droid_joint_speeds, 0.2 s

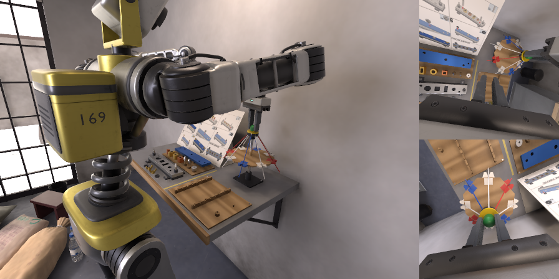R joints 102 21 -102 77 -77 85 -107, 514 -88 240, 0 0 -100, 33 95 0, 25. L joints 105 48 -90 111 -79 74 56, 445 114 318, 21 -34 -92, -17 -94 31, 14. Torso joints 466. Base. Camera -196 -496 454, 70 64 -32, 68 -73 3

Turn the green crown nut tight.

[0.13, -0.03, -0.20, 0.01, 0.15, -0.13, 2.17, 1.00, 0.00, 0.00, 0.00, 0.00, 0.00, 0.00, 0.00, 0.87, 0.001, 0.000, 0.000, 0.00]
